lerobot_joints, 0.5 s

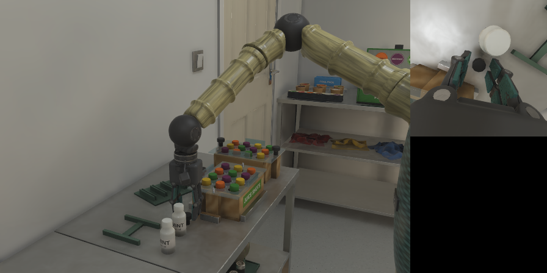R joints 118 29 49 107 -71 -59 -29, 711 -88 865, 0 1 -100, 100 5 0, 42. Torso joints 586. Base. Camera 316 844 1399, 33 -90 -30, -94 -34 -1
{"j1.pos": 117.9, "j2.pos": 29.0, "j3.pos": 49.0, "j4.pos": 106.9, "j5.pos": -71.4, "j6.pos": -59.0, "j7.pos": -29.2, "grip.pos": 38, "t1.pos": 586.0, "forward.pos": 0.0, "left.pos": 0.0, "turn_left.pos": 0.0}

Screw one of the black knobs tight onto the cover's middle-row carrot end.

{"j1.pos": 117.4, "j2.pos": 28.7, "j3.pos": 48.5, "j4.pos": 106.8, "j5.pos": -71.9, "j6.pos": -58.1, "j7.pos": -28.9, "grip.pos": 18, "t1.pos": 586.1, "forward.pos": -0.1, "left.pos": 0.0, "turn_left.pos": 0.0}
